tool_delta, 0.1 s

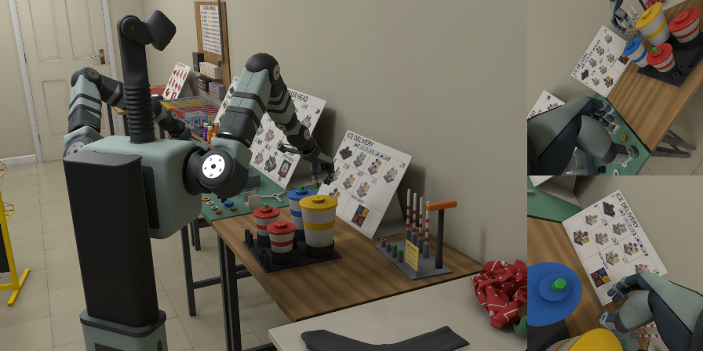R 155 604 1757, 3 100 -2, 78 -1 62, 28, tips 13 19 105, 20 60 105, 6 60 105, -8 34 54. L -240 585 1920, 0 100 3, -97 1 -25, 54, tips 13 -6 104, 18 -72 106, 3 -73 105, -10 -73 102. Base. Camera 813, -2 31 95, 100 5 0

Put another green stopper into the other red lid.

R445518507501496508501t500500500i500500500m500500500r500500501 L500499500500500500500t500500500i500500500m500500500r500501500 B500500500
